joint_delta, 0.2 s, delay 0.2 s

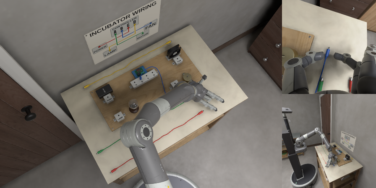R joints 5 61 -54 99 32 21 103, 455 -561 29, -6 -62 -79, -99 -7 13, 26, tips 0 -26 157, 30 119 162, 0 24 160, -30 122 159. Torso joints 701. Base. Camera 225 46 1453, 28 -20 -94, -60 -80 0

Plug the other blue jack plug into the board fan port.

R503533504484505504530501t500500500i500506494m500500500r500504496 B500500500
